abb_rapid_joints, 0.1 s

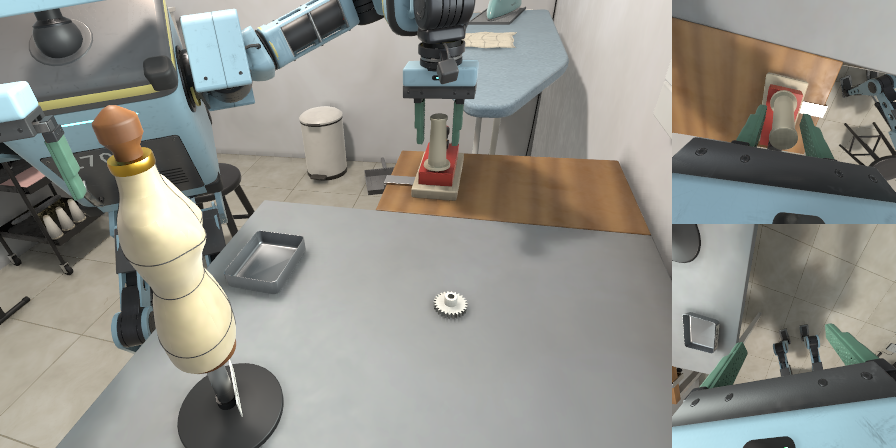R joints 152 10 -90 81 -65 98 -106, 499 5 192, 0 0 -100, 0 -100 0, 110. L joints 66 111 -27 102 108 -91 -30, 367 585 105, 0 0 -100, -53 -85 0, 48. Torso joints 261. Base. Camera 1003 283 410, -82 14 -56, 23 97 -10
T_ROB_R: MoveAbsJ [152.2,9.6,-90.0,81.4,-64.9,98.0,-106.4], vmax, fine, tool0;
T_ROB_R: g_MoveTo 110.0;
T_ROB_L: MoveAbsJ [66.0,110.5,-27.1,102.1,108.1,-90.8,-29.6], vmax, fine, tool0;
T_ROB_L: g_MoveTo 47.6;
Set_torso [261.0];
Set_base [0.0,0.0,0.0];

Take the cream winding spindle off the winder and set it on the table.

T_ROB_L: g_MoveTo 17.6;
